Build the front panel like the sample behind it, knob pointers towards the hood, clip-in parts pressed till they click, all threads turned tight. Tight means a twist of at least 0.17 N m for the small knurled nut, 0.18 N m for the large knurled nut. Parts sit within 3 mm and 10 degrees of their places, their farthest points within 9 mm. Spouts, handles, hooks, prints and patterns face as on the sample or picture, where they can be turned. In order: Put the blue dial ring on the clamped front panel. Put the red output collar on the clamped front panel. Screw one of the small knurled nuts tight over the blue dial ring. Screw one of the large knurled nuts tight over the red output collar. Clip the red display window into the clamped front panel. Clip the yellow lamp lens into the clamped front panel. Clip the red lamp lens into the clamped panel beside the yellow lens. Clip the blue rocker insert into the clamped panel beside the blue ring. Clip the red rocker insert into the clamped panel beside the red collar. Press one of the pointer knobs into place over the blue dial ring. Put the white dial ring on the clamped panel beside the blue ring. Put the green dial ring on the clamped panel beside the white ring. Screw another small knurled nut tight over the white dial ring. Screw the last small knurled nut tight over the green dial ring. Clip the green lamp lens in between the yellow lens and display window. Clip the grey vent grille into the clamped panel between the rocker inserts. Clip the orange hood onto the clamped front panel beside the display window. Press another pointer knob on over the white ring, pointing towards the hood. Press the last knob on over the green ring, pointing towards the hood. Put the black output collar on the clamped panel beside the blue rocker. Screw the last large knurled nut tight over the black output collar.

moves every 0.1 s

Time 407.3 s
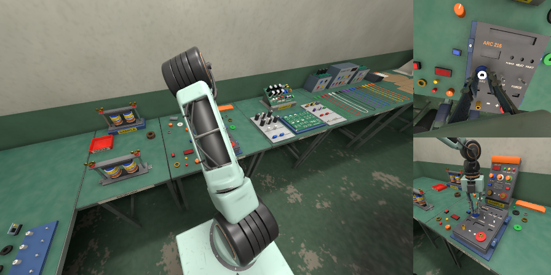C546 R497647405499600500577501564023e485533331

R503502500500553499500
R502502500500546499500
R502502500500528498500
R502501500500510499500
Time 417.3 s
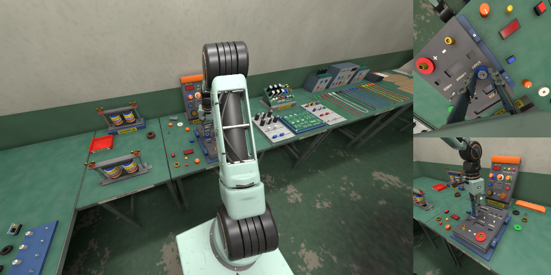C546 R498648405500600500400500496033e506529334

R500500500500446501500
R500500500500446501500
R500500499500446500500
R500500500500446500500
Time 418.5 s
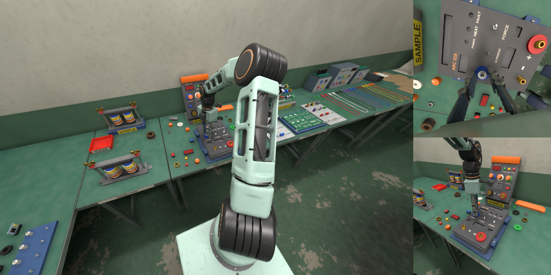C546 R498648405500600500582500443033e527532337

R500500500500445500500
R500500500500446500500
R500500500500449501500e519510503
R500500500500454501500
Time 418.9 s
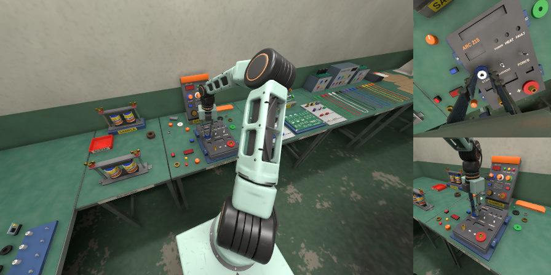C546 R498647405500600500598500519033e535535338

R500500501500472501500
hold
R500500500500499500500
hold
R500500500500501500482
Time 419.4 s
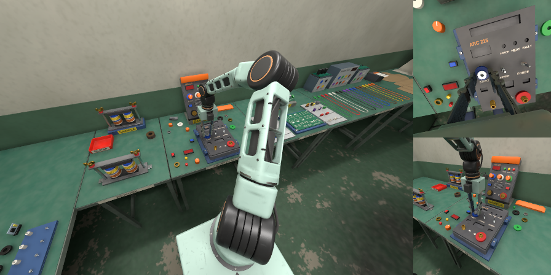C546 R498647405500600500593500535033e537537339

R500500500500503500500
R500500500500507500500
R500500500500523500500
R500500500500541499500
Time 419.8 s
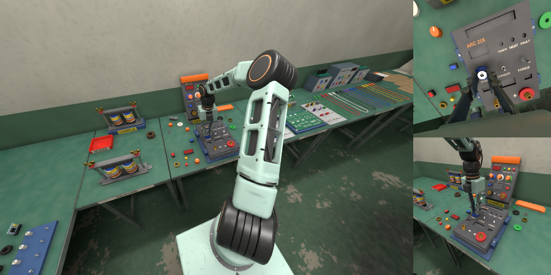C546 R498647405500600500598500519023e536536338

R500500500500550499500
R500500500500553499490
R500500500500554499500
R500500500499555499500
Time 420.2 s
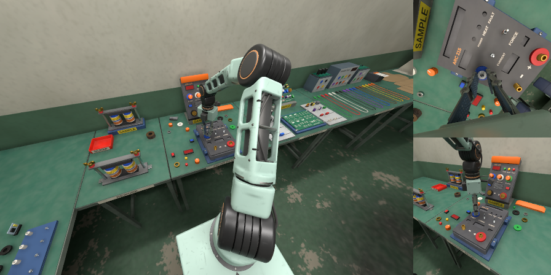C546 R498647405500600500582501443023e529532337

R500500500499554499500
R500501500499554499500
R500501500499554498500
R500501500499554498500
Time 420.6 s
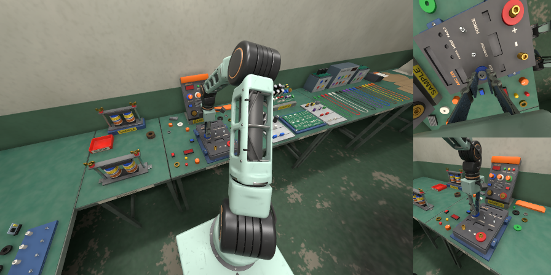C546 R498647405500600500513500401023e522530336

R500501500499554499500
R500501500499554500500
R500501500499555499500
R500501500499555499500
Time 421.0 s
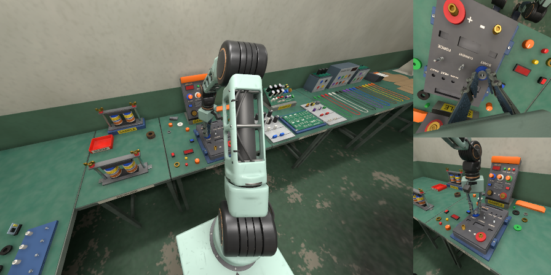C546 R498647405500600500436500423023e514529335

R500501500500555499500
R501501500500555499500
R501501501500554499500
R501501501500554499500
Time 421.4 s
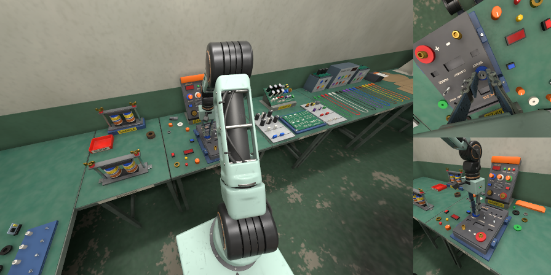C546 R498647405499600500400499496023e507529334

R501501501500555498500
R501501501500554498500
R501501501500554498500
R502501501500555499500
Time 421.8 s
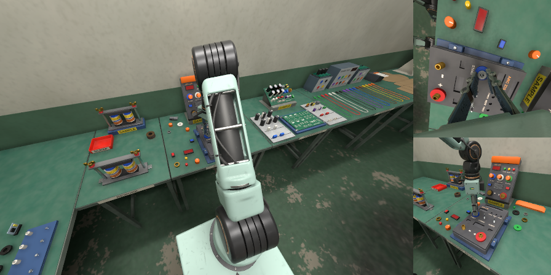C546 R498647405499600500429499571023e500529333

R502501501499555499500
R502501501499555498500
R502501500500554498500
R502501500500554498500
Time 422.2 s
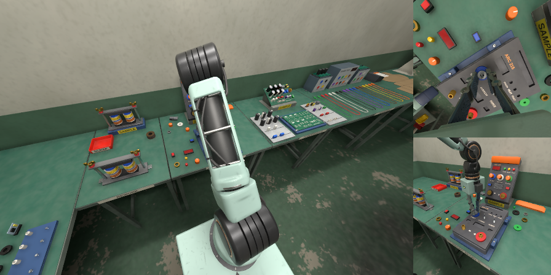C546 R498647405499600500505500600023e493531332

R502501500500555499500
R502501500500555499500e486506500
R502501500499555498500
R502501500499554498500
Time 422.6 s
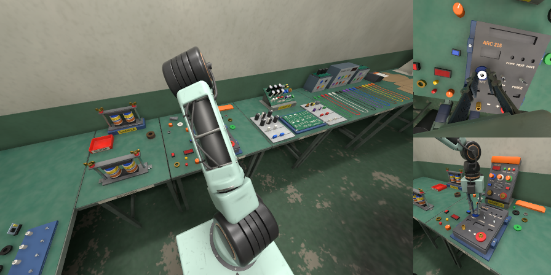C546 R497648405499600500578501563023e486533331

R502501500500552499500
R502501500500547499500
R502501500500529499500
R502501501500510499500
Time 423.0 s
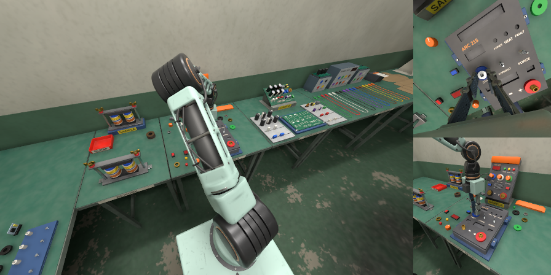C546 R497648405499600500600501505023e480536331

hold
R502501500
R502501500500501499500
R502501500500505499500
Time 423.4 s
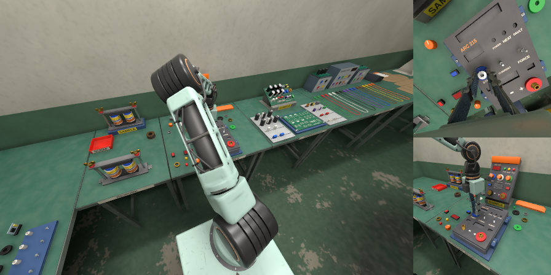C546 R497648406499600500600501503023e480537331

R502501500500509499500
hold
R502501499500502500500
hold
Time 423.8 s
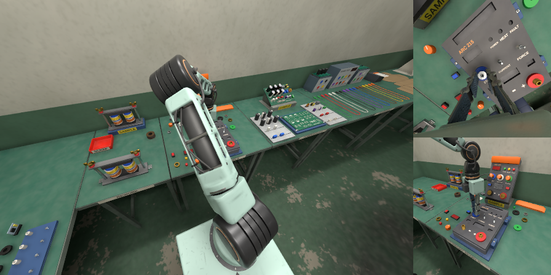C546 R497648406500600500600500494023e479537331

hold
R502501500499500499511
hold
R502500499
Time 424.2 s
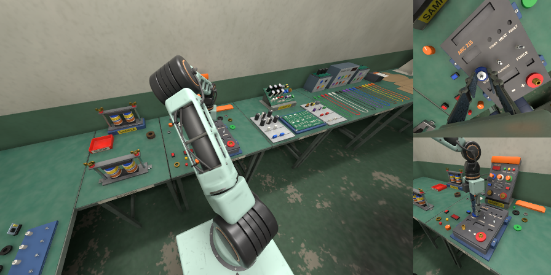C546 R498648406500600500600500493034e479537331

hold
hold
hold
R499500500500479501500
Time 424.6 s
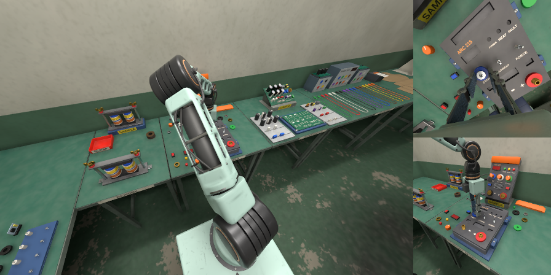C546 R498648405500600500600500498034e479537331

R499500500500458501500
R500500500500450501500
R500500500500448500500
R500500500500446500500
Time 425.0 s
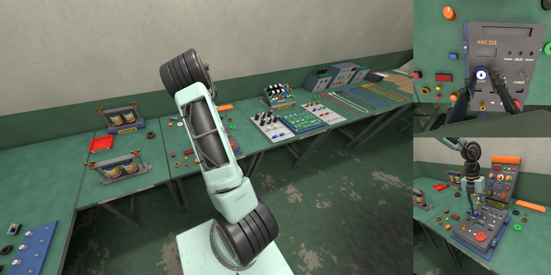C546 R498648405501600500573500569034e485534331

R500500500500445501500
R500500500500446501500
R500500500500445501500
R499500500500446501500
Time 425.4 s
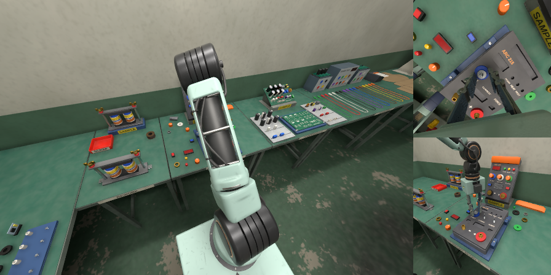C546 R498648405500600500498500600034e493531332

R500500500500446501500
R500500499500446501500
R500500500500446501500
R500500500500448500500
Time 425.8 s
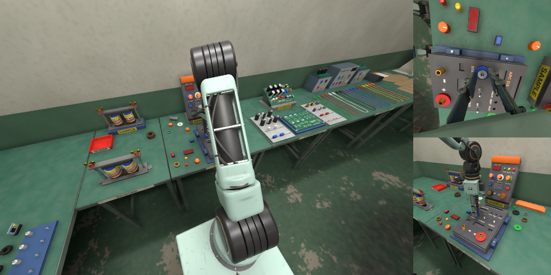C546 R498648405500600500433500574034e500529333

R500499500500453500500
R499492499500471500500
R496486496500488500500
R487485486499490500500
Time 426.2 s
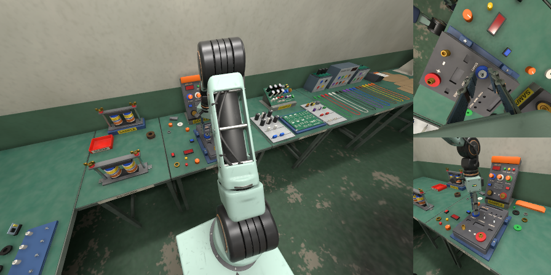C546 R497644404500600500406500533034e504527331

R477487477499485500500
R471492472500483500500
R470498470500482500512
R470502470499482500500
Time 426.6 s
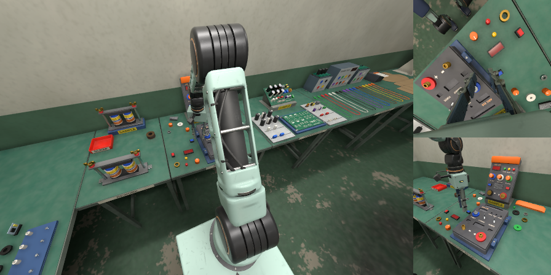C546 R484641392500600500400500507034e501521323

R470504470499482500500
R470505469500482501500
R471506470500482501500
R470508470500482500500
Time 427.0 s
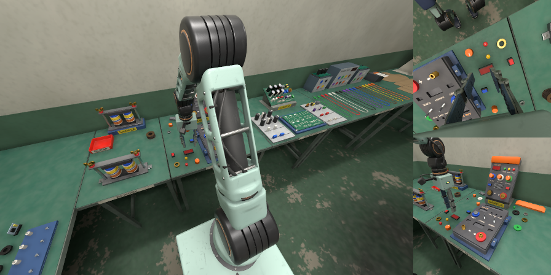C546 R471644378500600501402500479046e498517318

R471510470499482500500
R472511471499482500500
R472513472500482501500
R475517475500483501500
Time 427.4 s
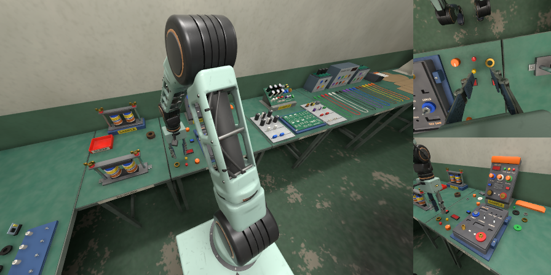C546 R458649366500600501412500453046e494517315

R480519480499486500500
R488517488499491500500
R495513495500495500500
R500507499
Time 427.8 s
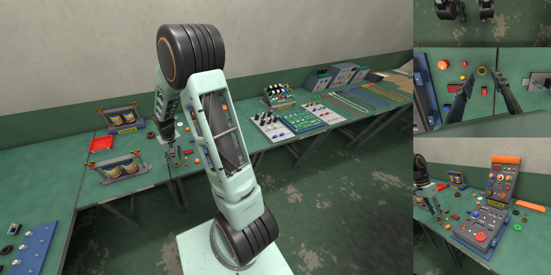C546 R453656361500600500418500442046e490520317

hold
hold
hold
hold
R500504500
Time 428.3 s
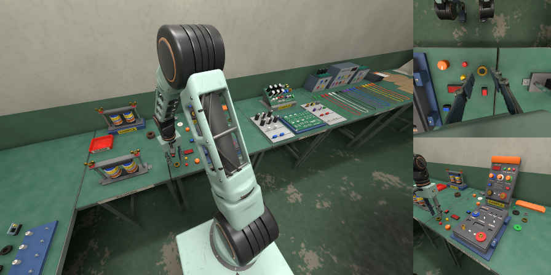C546 R454656361500600500418500443046e490520317

R500509500
R500514501
R501516501
R501513500
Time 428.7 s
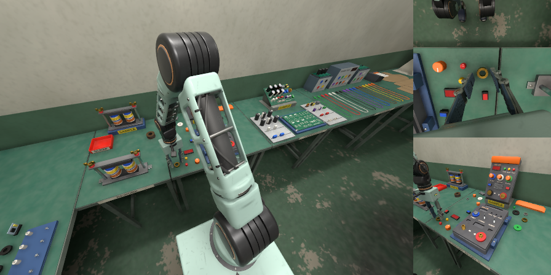C546 R454662361500600500418500443046e488523320

R500508499
R500504500
hold
R500500500
hold
R500500500500500500470
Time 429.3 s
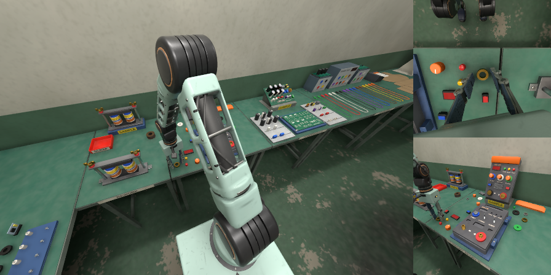C546 R454664361500600500418500443046e487524321

hold
R500500500
hold
hold
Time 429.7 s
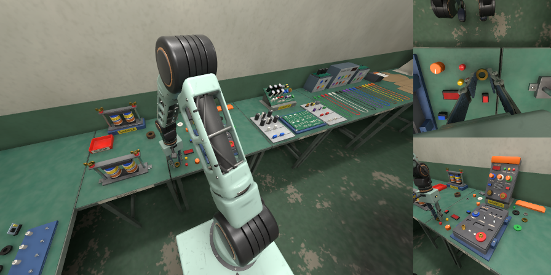C546 R454664361500600500418500443030e487524321

hold
R500498500
R501492500500499500500
R504485502500497501500
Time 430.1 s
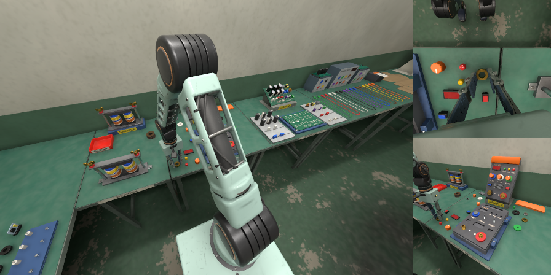C546 R454663361500600500419500442030e488523320

R515479506500492501500
R527476509499486500500
R535478512499482500500
R538482513500482500500
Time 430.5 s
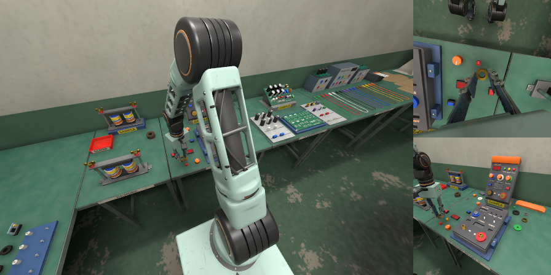C546 R465653365500600500431500428030e498518318

R539484513500482500500
R539486513500482500500
R539488514500482500500
R540488514500482500500
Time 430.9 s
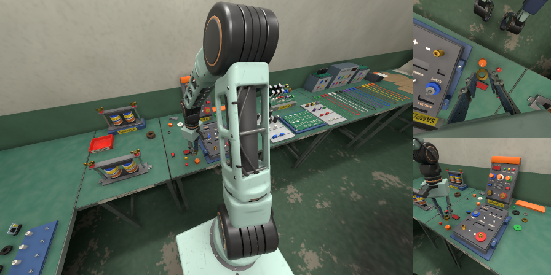C546 R482647371499600500454500411030e510514316

R541488514500482500500
R541489514500482500500
R540490514500482500500
R541491514500482500500
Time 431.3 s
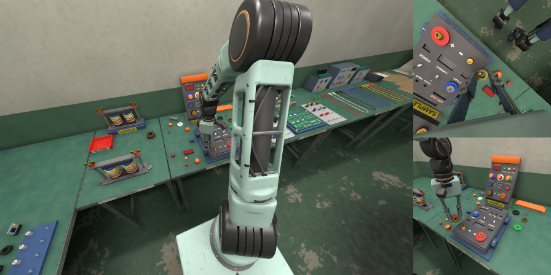C546 R500642377499600500479499402030e520513315

R542492515501482500500
R542493514500482500500
R541495514500482499500
R540497514501482499500
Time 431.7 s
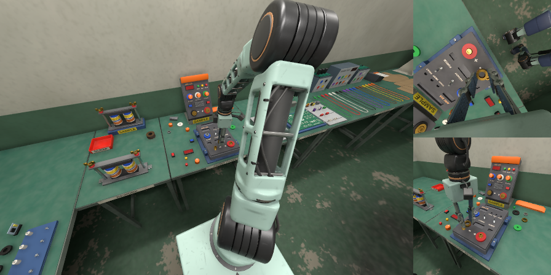C546 R519639383500600500507500400030e529514315

R537502513501483500500
R532506511500485500500
R520509507500490500500
R508509503500493500500
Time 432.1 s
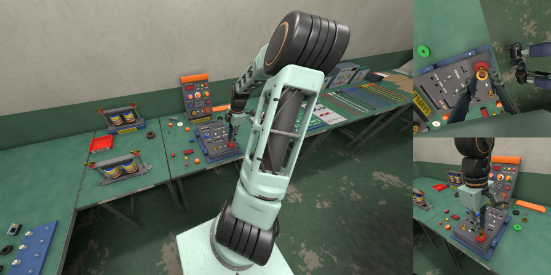C546 R532641387499600499528500404030e536518318

R502506501501485499500
R500502501501474500500
R500500500500468500500
R500500499500469500500
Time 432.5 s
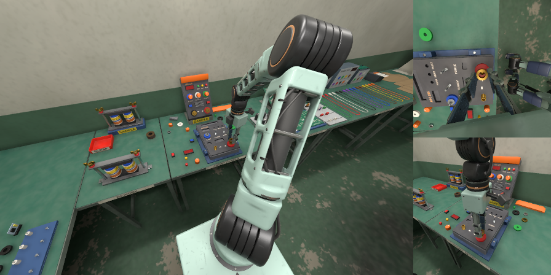C546 R533642388500600500559500419030e539519319

R499500500500481501500
hold
hold
hold
hold
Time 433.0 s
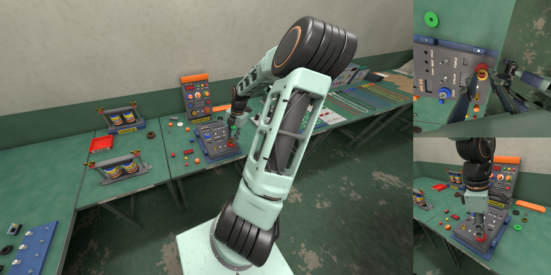C546 R533642388500600500572500430030e541519319

hold
hold
R501502500
R501504500
R501506500
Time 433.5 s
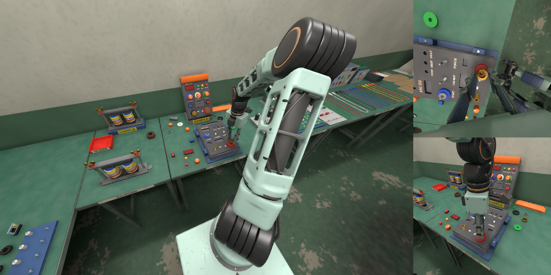C546 R533644388500600500572500430030e541520319

R500507500
R500507500
R500506499
hold
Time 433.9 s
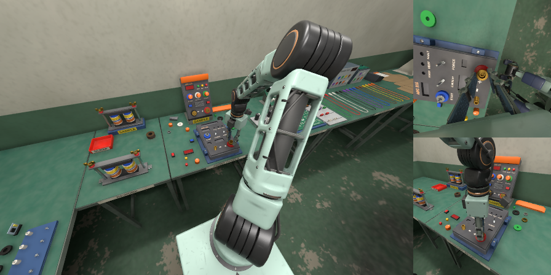C546 R533646388500600500572500430030e541521321

R500501500
hold
hold
R500501500500521499500
R500501500500542499500
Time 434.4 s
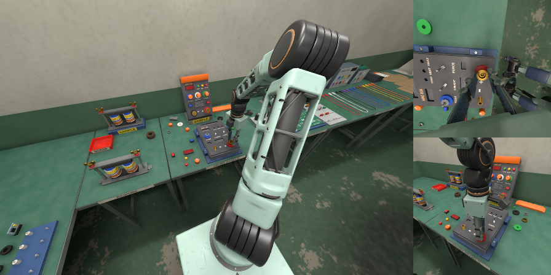C546 R533646388500600500555500417030e540521321

R500501500500552499500
R500501500499554499500
R500501500499554499500
R500501500499555499500
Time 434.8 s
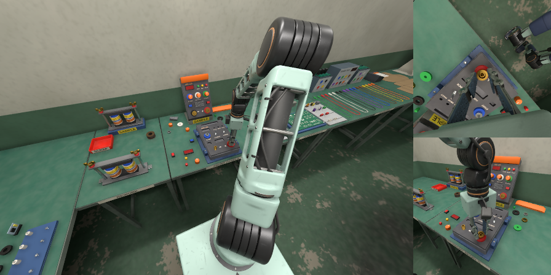C546 R533646388500600500476500403030e533519321

R500501500499555499500
R500501500499554499500
R500501500499554500500
R501502501499554500500
